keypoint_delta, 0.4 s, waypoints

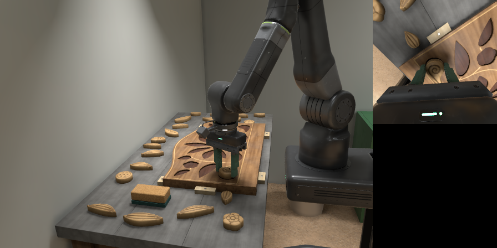R 91 412 780, 0 100 0, -71 0 71, 46. Base. Camera 1259, -2 32 95, 100 7 0

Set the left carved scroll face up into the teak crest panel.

R500508499492501507506501494 B500500500
